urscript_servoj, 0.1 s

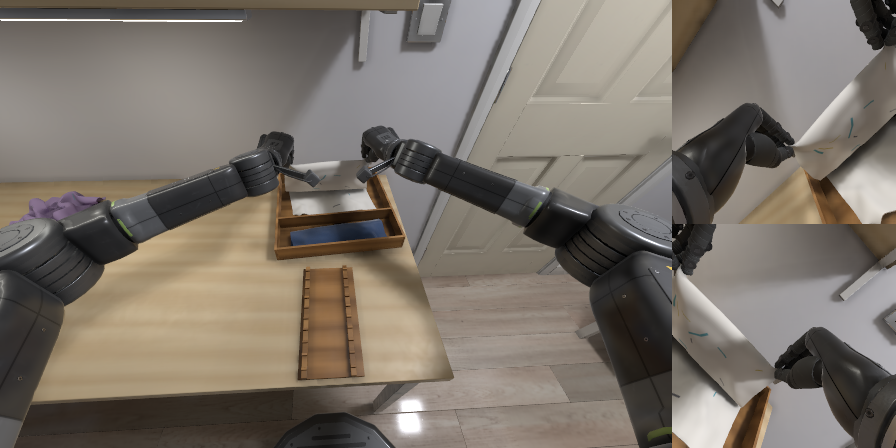R joints 93 34 -84 82 24 -36 54, 754 -126 156, 60 5 -80, 74 34 58, 0, tips 15 40 125, 21 53 126, 4 49 127, -12 47 122, -28 49 110. L joints 91 29 -82 86 15 -55 64, 735 94 155, 60 5 -80, -79 21 -58, 0, tips 14 -38 125, 23 -50 126, 3 -50 126, -12 -47 122, -28 -49 109. Torso joints 176. Base. Head -3 36. Camera 169 -5 497, 69 -4 -72, -5 -100 1
servoj([1.6166, 0.6016, -1.4654, 1.4231, 0.4201, -0.6268, 0.9429]) # right
rq_move(255) # right
set_thumb([0.015, 0.040, 0.125]) # right
set_index([0.021, 0.053, 0.126]) # right
set_middle([0.004, 0.049, 0.127]) # right
set_ring([-0.012, 0.047, 0.122]) # right
set_little([-0.028, 0.049, 0.110]) # right
servoj([1.5905, 0.5022, -1.4388, 1.5088, 0.2570, -0.9573, 1.1197]) # left
rq_move(255) # left
set_thumb([0.014, -0.038, 0.125]) # left
set_index([0.023, -0.050, 0.126]) # left
set_middle([0.003, -0.050, 0.126]) # left
set_ring([-0.012, -0.047, 0.122]) # left
set_little([-0.028, -0.049, 0.109]) # left
set_torso([0.176])
set_base([0.000, 0.000, 0.0000])
set_head([-0.0528, 0.6292])

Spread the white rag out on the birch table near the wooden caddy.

servoj([1.6164, 0.6183, -1.4770, 1.4526, 0.4583, -0.6476, 0.9305]) # right
set_thumb([0.016, 0.054, 0.121]) # right
set_index([0.020, 0.045, 0.123]) # right
set_middle([0.005, 0.044, 0.124]) # right
set_ring([-0.012, 0.047, 0.121]) # right
servoj([1.5838, 0.5098, -1.4392, 1.5322, 0.2893, -0.9791, 1.1121]) # left
set_thumb([0.016, -0.052, 0.120]) # left
set_index([0.021, -0.041, 0.122]) # left
set_middle([0.004, -0.048, 0.125]) # left
set_base([0.000, 0.000, 0.0002])
set_head([-0.0526, 0.6306])
